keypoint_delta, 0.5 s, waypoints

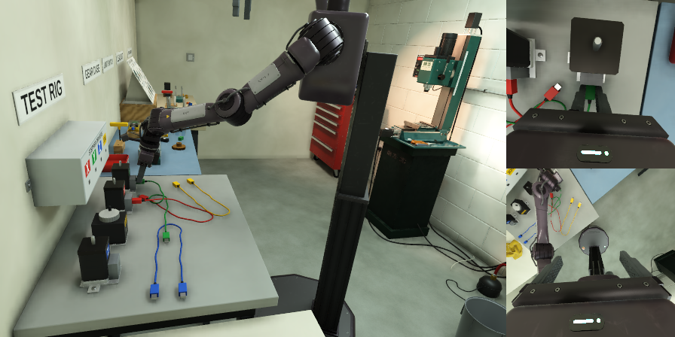R -47 -85 1214, 0 100 0, 28 0 96, 110. L -385 512 1092, -27 96 -7, -24 0 97, 18. Base. Camera 559, 3 37 93, 100 -8 0

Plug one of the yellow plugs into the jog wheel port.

R500500500500500500500500500 L501499500494501519504501480 B500500500
